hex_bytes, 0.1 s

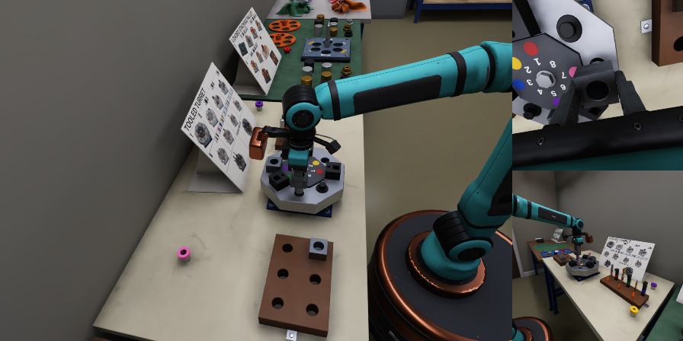R 74 621 612, 0 100 0, -22 0 -98, 44. Camera 1573, -5 69 72, 100 7 0

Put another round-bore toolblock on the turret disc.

8007FC812800800800B5B
